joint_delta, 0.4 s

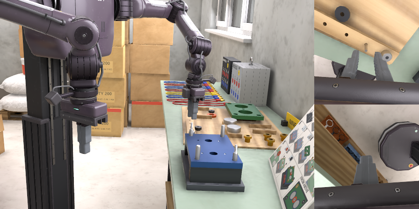R joints 104 71 -121 122 -72 -6 49, 370 -300 167, 0 0 -100, -100 0 0, 0. L joints 93 74 -123 114 -62 -11 -2, 362 343 98, 0 0 -100, 78 -63 0, 26. Torso joints 842. Base. Camera 919 -878 491, -50 83 -26, 85 52 3

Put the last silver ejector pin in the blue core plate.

R500500500500500500500501 L458476490468550489487500 B500500500
